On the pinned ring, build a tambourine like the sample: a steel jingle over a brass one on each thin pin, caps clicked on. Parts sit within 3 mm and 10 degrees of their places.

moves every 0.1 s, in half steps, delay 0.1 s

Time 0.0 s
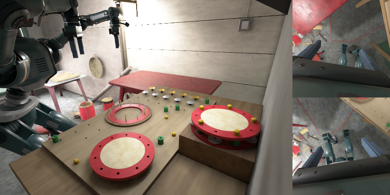C523 R418525446500600500514500401110e405482372 L447527546499600500514500401110e378485571

hold
B502500497
B505501489
B511502478
B517502466
B523503455
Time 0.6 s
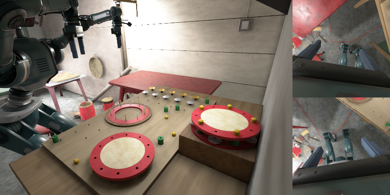C523 R420525442500600500508500400110e404482369 L456527540500600500508500400110e389485569

B527503446
B531503438
B534503432
B537504426
B539504422
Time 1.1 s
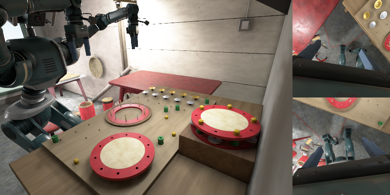C523 R430525425500600500484500401110e397482358 L487527512499600500485500401110e429485556

B540503420
B540503420
B540503421
B538504424
B536504428
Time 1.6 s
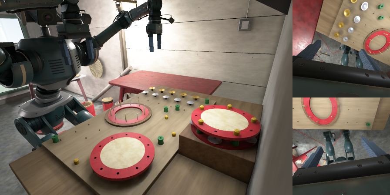C523 R436525401500600500456500410110e385482346 L516527468499600501457500410110e473485527

B533503434
B529503442
B524503451
B520502460
B515502471
